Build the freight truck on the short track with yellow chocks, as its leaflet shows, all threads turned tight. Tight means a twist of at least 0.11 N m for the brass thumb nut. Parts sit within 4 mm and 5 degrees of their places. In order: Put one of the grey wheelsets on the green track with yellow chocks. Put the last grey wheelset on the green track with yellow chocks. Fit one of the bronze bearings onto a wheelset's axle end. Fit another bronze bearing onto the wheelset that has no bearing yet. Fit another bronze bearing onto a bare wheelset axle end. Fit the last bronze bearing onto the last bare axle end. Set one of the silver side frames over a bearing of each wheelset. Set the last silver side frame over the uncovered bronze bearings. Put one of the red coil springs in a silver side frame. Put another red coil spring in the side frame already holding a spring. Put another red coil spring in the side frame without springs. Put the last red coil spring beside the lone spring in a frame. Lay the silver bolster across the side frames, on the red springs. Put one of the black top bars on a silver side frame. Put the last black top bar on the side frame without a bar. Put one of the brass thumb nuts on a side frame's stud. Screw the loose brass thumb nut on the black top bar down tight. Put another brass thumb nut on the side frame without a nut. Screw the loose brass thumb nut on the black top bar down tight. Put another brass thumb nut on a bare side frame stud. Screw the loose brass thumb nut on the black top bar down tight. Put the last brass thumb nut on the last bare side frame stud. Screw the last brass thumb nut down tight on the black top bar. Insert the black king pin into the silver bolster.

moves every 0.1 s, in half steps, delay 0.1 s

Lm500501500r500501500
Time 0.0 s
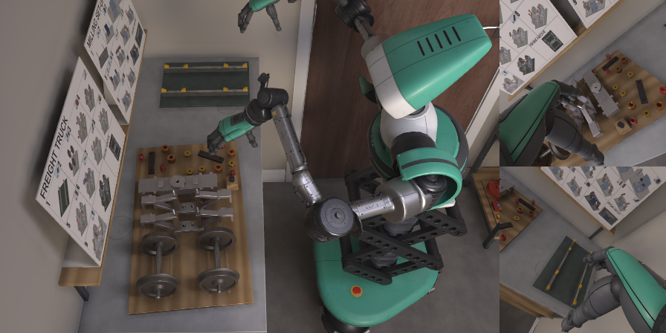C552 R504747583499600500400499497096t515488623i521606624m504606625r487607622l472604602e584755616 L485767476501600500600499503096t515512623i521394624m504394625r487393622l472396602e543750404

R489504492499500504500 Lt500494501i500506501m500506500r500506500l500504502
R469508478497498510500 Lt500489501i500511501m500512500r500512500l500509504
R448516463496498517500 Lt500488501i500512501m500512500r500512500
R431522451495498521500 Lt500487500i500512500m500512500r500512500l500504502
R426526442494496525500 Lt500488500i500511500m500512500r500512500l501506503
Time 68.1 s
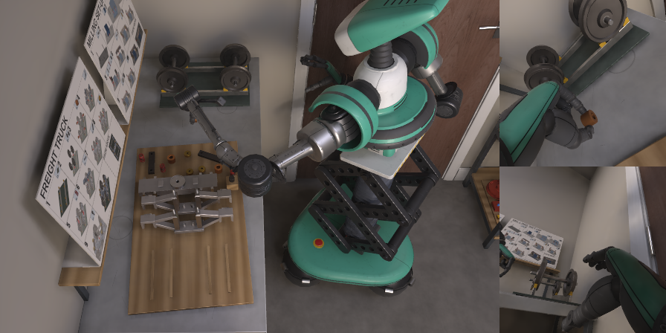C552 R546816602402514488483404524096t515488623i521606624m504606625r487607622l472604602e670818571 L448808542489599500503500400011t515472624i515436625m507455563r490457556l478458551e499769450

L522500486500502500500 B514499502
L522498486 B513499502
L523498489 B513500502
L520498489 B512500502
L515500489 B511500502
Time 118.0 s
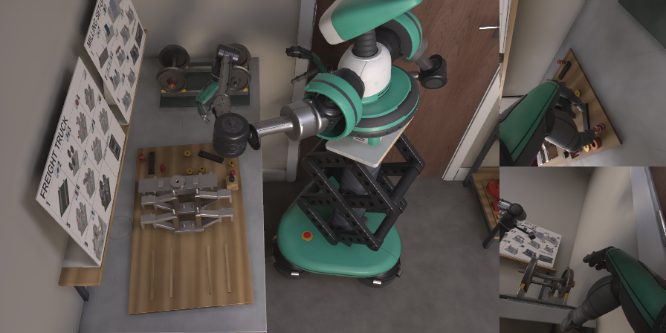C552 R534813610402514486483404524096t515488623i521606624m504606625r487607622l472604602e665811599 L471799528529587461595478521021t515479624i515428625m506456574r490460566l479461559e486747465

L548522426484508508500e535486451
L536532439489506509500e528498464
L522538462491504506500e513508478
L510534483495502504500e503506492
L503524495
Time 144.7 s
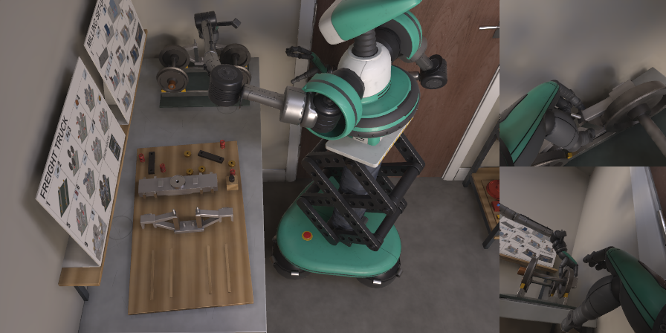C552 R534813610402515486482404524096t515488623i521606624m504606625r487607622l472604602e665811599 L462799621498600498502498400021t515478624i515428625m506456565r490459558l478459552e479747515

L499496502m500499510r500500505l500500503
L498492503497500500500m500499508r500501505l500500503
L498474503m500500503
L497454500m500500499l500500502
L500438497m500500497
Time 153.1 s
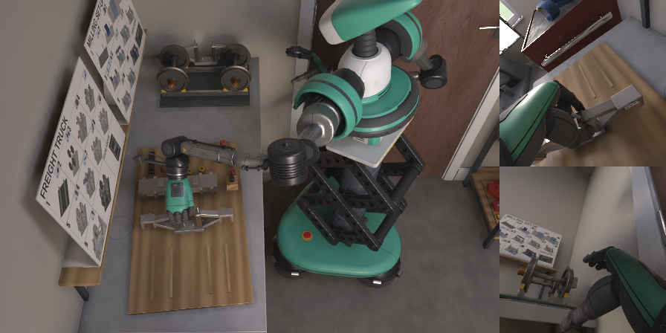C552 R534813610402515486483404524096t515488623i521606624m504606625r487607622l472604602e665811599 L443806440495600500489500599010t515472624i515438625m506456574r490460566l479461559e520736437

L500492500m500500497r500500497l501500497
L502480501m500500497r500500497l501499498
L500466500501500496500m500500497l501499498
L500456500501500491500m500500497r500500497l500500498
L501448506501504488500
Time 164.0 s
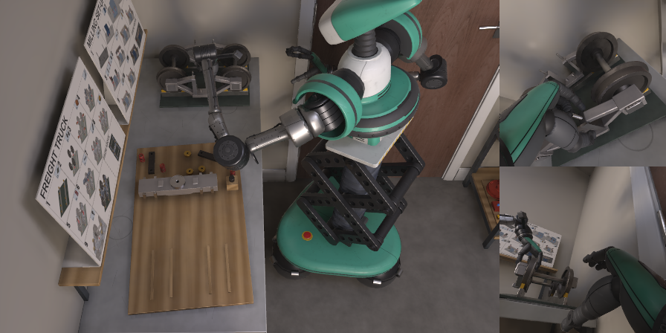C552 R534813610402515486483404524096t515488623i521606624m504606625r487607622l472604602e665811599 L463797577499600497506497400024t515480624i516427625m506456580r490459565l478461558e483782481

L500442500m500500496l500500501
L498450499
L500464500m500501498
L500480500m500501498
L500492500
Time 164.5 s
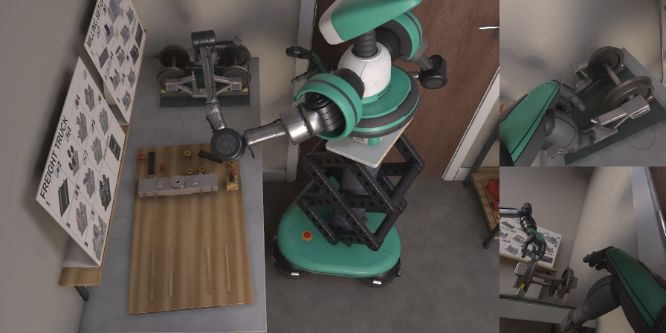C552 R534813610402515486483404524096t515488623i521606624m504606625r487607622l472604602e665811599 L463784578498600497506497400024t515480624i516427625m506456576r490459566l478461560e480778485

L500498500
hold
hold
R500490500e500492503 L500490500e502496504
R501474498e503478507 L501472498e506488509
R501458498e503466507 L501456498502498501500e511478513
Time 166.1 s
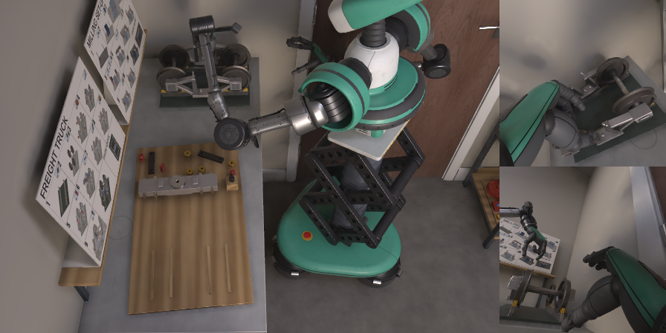C552 R534802610402515486482404524096t515488623i521606624m504606625r487607622l472604602e666800602 L463773578498600497506497400023t515480624i516427625m506456574r490459566l478461560e484771490

L471514458502504511500t499495500i499505500
L459524437501508516500t500497499i500503499
L451528424502510518500t501489498i501510498m500500498r500500498l500500498
L445530419502510521500t500497499i500503499m500500499r500500499l501500500
L443530418502510521500t501492498i501509498m500500498r500500498l501500499
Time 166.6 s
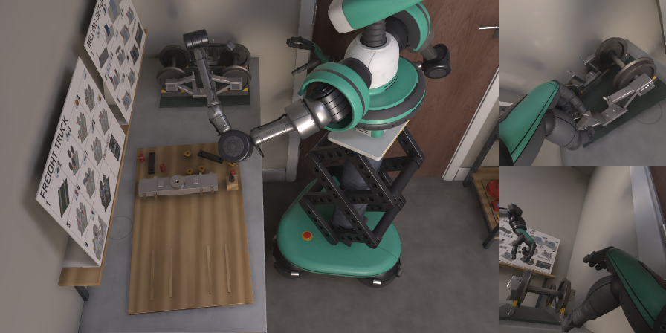C552 R534802610402515486482404524096t515488623i521606624m504606625r487607622l472604602e666800602 L452778563485599499500499400009t516470623i516436624m506457573r490459565l478461559e489772472

L444532416502510521500t499505501i499495501m500500501r500500501l500500501
L444532416502510521500
L444532416502510521500
L446532417502510521500
L445532419502510521500
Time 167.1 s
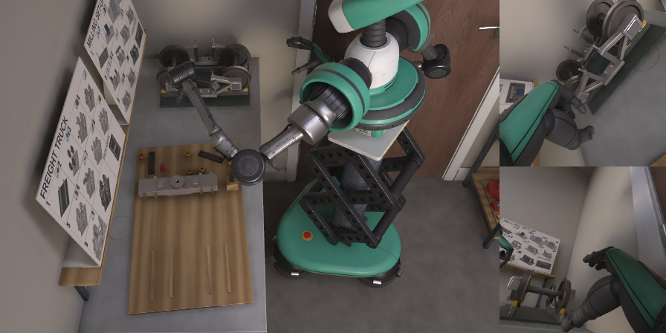C552 R534802610402515486482404524096t515488623i521606624m504606625r487607622l472604602e666800602 L436787540466594505490502400014t515473624i515433625m506457574r490459566l478461559e499768453

L443532418502510521500
L444534416502510521500
L444534416502510521500
L444534416502510521500
L447534423501510520500
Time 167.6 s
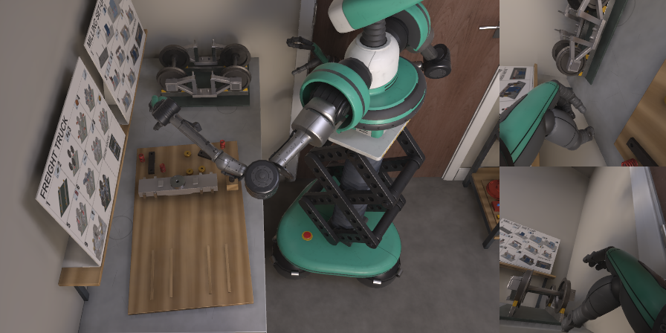C552 R534802610402515486483404524096t515488623i521606624m504606625r487607622l472604602e666800602 L419796518448585512480502402014t515474624i515432625m506457574r490459566l478461559e506772447

L456540437500508517500
L468542455501506513500
L483538476
L494528491
L500516500499500502500
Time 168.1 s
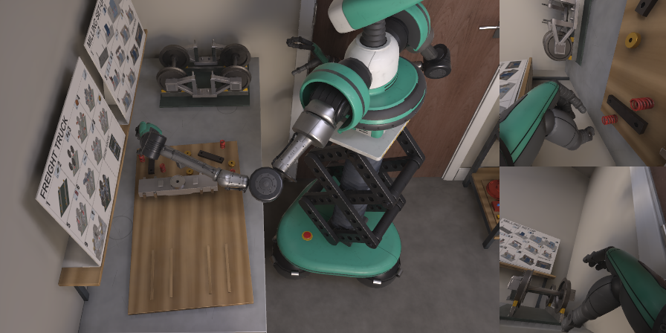C552 R534802610402515486482404524096t515488623i521606624m504606625r487607622l472604602e666800602 L410805505440578517475501403014t515474624i515432625m506457574r490459566l478461559e507777449

hold
hold
L500498500
L498502499
L493514500
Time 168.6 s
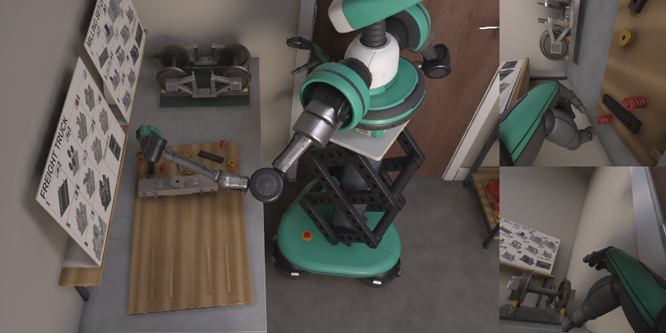C552 R534802610402515486483404524096t515488623i521606624m504606625r487607622l472604602e666800602 L410808505440578517475501403014t515474624i515432625m506457574r490459566l478461559e508778449

L487526501
L490530500
L497526500
L500520500e503500500
L500514500e501498498
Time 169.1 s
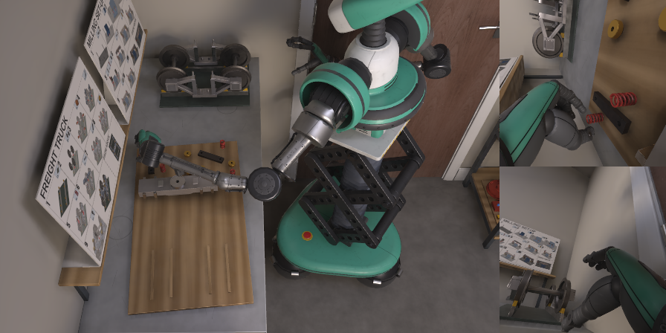C552 R534802610402515486482404524096t515488623i521606624m504606625r487607622l472604602e666800602 L408814505440578517474501403014t515474624i515432625m506457574r490459566l478461559e507780451

L500506500
L500504500498498499500
hold
L500498500500500500500
hold
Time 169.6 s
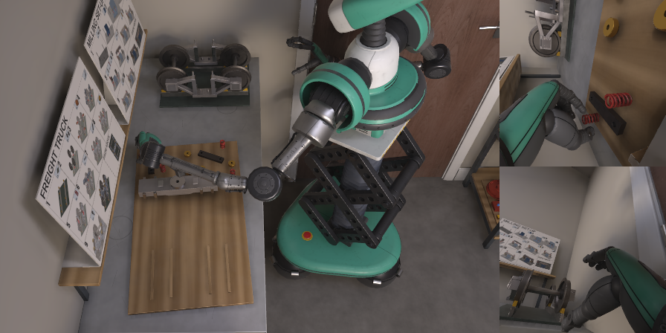C552 R534802610402515486483404524096t515488623i521606624m504606625r487607622l472604602e666800602 L408815505440578516475500403014t515474624i515432625m506457574r490459566l478461559e507780451

hold
Lt500497500i500502500
Lt500495500i500504500
hold
Lt500496500i500504500
Lt500497500i500504500
Lt500497500i500504500
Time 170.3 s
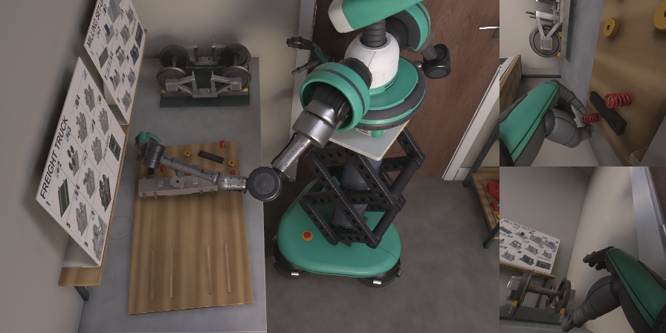C552 R534802610402515486483404524096t515488623i521606624m504606625r487607622l472604602e666800602 L408815505440578516475500403007t515469624i515437625m506457574r490459566l478461559e507780451

Lt500497500i500504500
Lt500501500i500501500
Lt500494498i501506498m500500499r500500499l501500499
Lt501488496i502511496m500500497r500500497l501500497
L502496501t501484495i502514495
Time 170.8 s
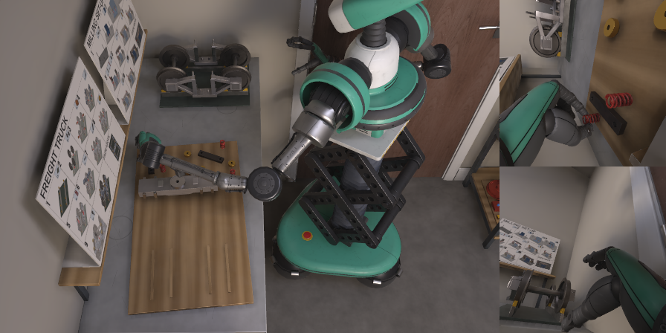C552 R534802610402515486483404524096t515488623i521606624m504606625r487607622l472604602e666800602 L408815505440578516475500403005t515468624i516439625m506457574r490459566l479461559e507780451

L502476504m500500497r500500497
L506456509m500500497r500500497l500500498
L513444526499500502500m500500497l501500498
L521440547498500503500m500500497r500500497l501499498
L525432562498500503500m500500497r500500497l500499498
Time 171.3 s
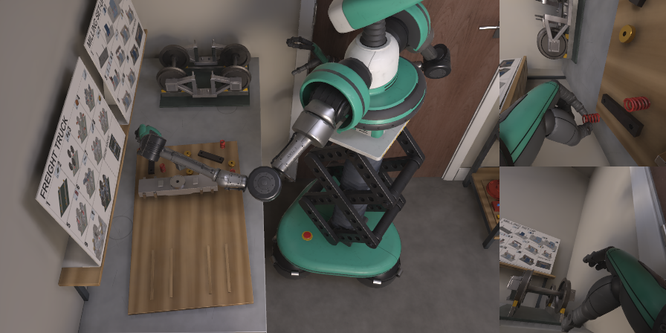C552 R534802610402515486483404524096t515488623i521606624m504606625r487607622l472604602e666800602 L410806509439578515475500403002t515466624i516440625m507456569r490460561l479461555e507776449

L527426568498500503500
L531424571498500503500t502486495m500500497r500499497l500500498
L531424571498500503500
L531424571498500503500m500500497l500499498
L531426571498500503500
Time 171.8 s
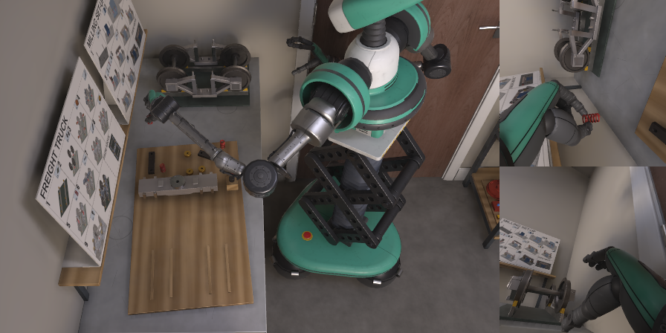C552 R534802610402515486483404524096t515488623i521606624m504606625r487607622l472604602e666800602 L417788526437576513476496403002t515465624i516440625m507456565r490459557l479460552e503770449

L533434575499498504500i502514495m500499498r499499499
L535442581501494506500
L540458589504492508500
L542472593507488507500
L542486596508486506500
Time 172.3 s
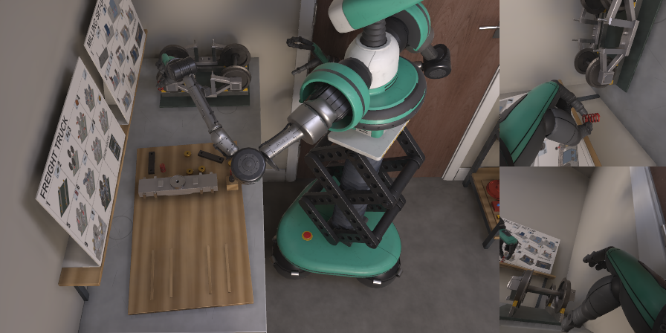C552 R534802610402515486483404524096t515488623i521606624m504606625r487607622l472604602e666800602 L426771548433573509480494402003t515465624i516440625m507455562r490458556l478459551e494768458

L543494599508486506500
L544500597509488504500
L544502597510490503500
L544506597509492501500
L544508597507494500500
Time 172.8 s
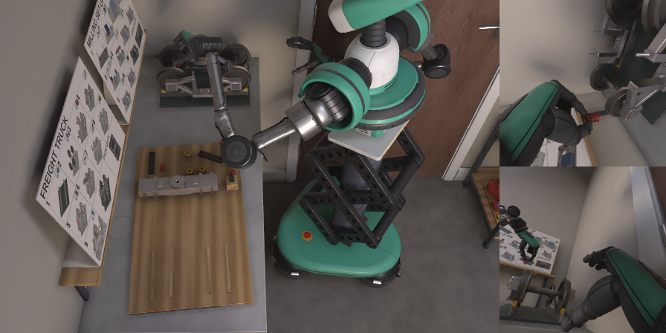C552 R534802610402515486483404524096t515488623i521606624m504606625r487607622l472604602e666800602 L439770577429570506493502400003t515465624i516440625m507455562r490458556l478459551e487777482

L541510598505494496500
L537512597505492493500
L529516601502490494500
L522520601499488492500
L516524599496486488500
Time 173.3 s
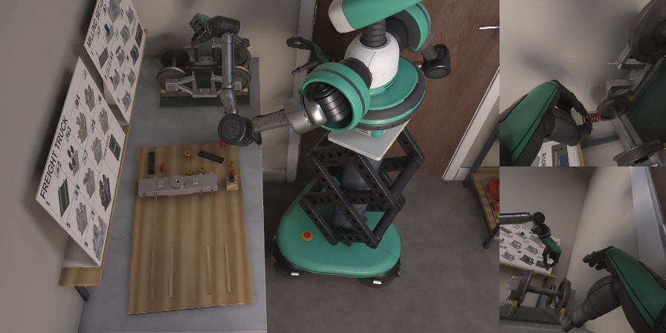C552 R534802610402515486482404524096t515488623i521606624m504606625r487607622l472604602e666800602 L449774604432573502502505400003t515465624i516440625m507455562r490458556l478459551e487779509

L511528589495484489500
L505540562497488493500
L501550533500494497500
L499558512501498498500
L500560500
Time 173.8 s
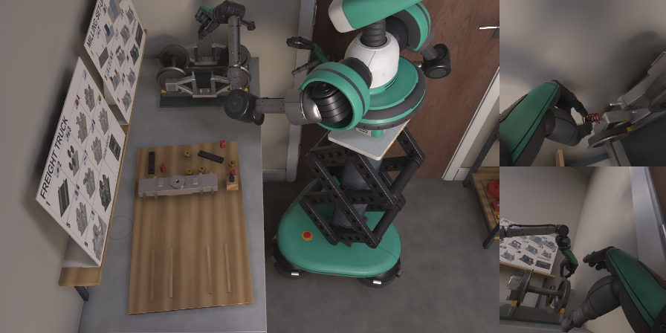C552 R534802610402515486483404524096t515488623i521606624m504606625r487607622l472604602e666800602 L452784621438578493513501401003t515465624i516440625m507455562r490458556l478459551e492779523

L498552499
L498542499
L498536499
L501532498
L501530498
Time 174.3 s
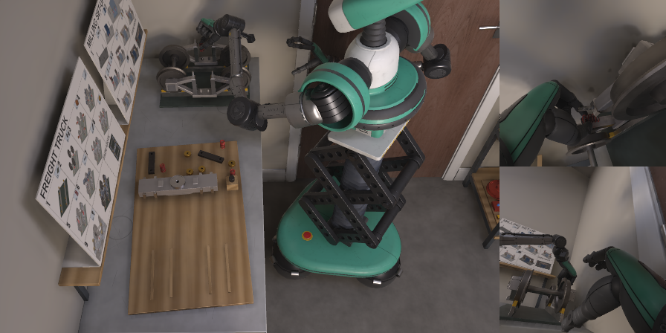C552 R534802610402515486483404524096t515488623i521606624m504606625r487607622l472604602e666800602 L452797621438578493513502401003t515465624i516440625m507455562r490458556l478459551e494784521

L500524500
L498514499
hold
hold
hold
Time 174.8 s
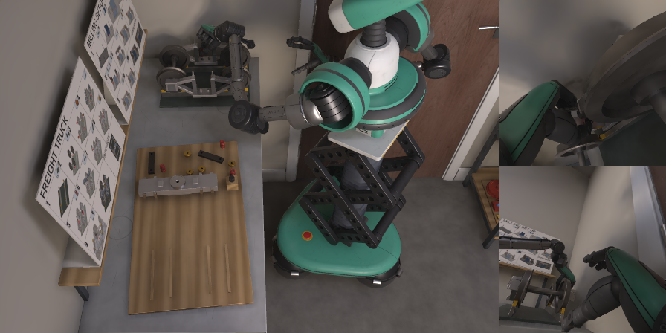C552 R534802610402515486483404524096t515488623i521606624m504606625r487607622l472604602e666800602 L451801621438578493513502401003t515465624i516440625m507455562r490458556l478459551e494786520

L500502500
L499506502
L499510502
L500510500
L500510500
L500510500
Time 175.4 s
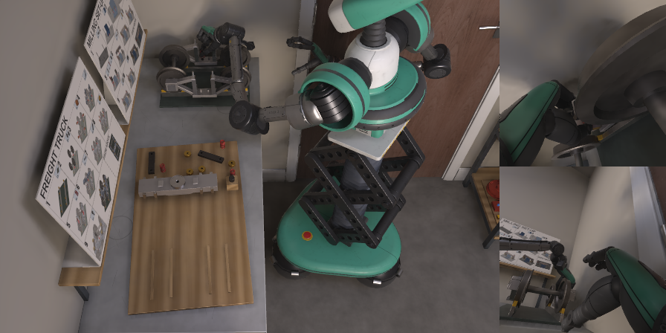C552 R534802610402515486483404524096t515488623i521606624m504606625r487607622l472604602e666800602 L451804621438578493513502401003t515465624i516440625m507455562r490458556l478459551e495786520

L500510500
L500510500
hold
hold
hold
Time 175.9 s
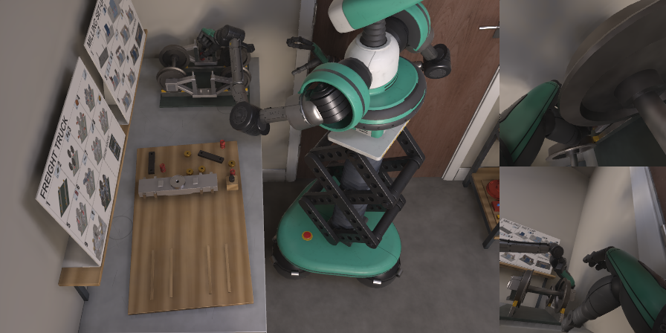C552 R534802610402515486483404524096t515488623i521606624m504606625r487607622l472604602e666800602 L451806621438578493513502401003t515465624i516440625m507455562r490458556l478459551e495787519

Lt500493498i501507498
Lt499500500i500501500
Lt500501500i500499500
Lt501501500i500498500
Lt501502500i500498500
Lt501502500i500497500
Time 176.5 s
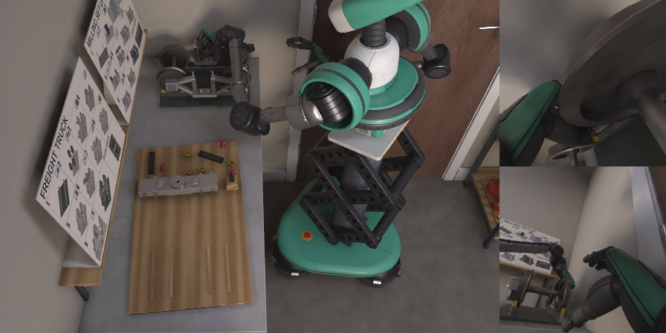C552 R534802610402515486483404524096t515488623i521606624m504606625r487607622l472604602e666800602 L451806621438578493513502401006t515468624i516438625m507455562r490458556l478459551e495787519

Lt500505500i500496500m500501504r500500503l500500502
Li500496500r500501504l500501503
Lt499504500m500501509r501503505l501502506
Lr500501506
L500486500m500502504l500500503
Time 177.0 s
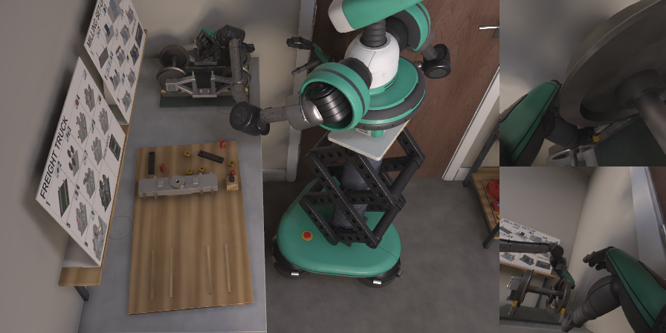C552 R534802610402515486483404524096t515488623i521606624m504606625r487607622l472604602e666800602 L451806621438578493513502401013t515473624i516433625m507457569r490460561l479460556e495787519

L500464500m499500502r500499503l500500502
L500444500m499500502r500500502l500500502
L501434498
L502430497498502499500m500499502r500500501
L503428495i499500500
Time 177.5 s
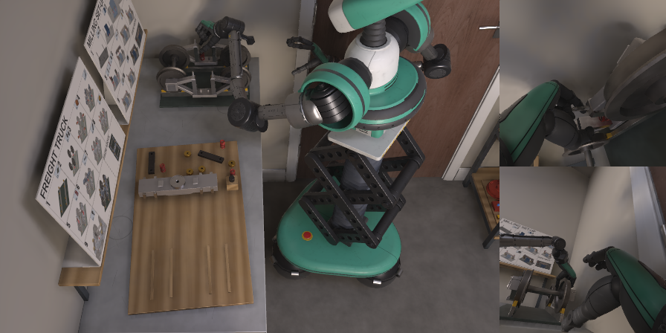C552 R534802610402515486483404524096t515488623i521606624m504606625r487607622l472604602e666800602 L451795621438578493513502401014t515474624i516433625m506457573r490460565l478461559e493783521

L506438475500508500500
L511458439501522498500
L515472410501530496500
L516476398501534496500
L520480396496536495500
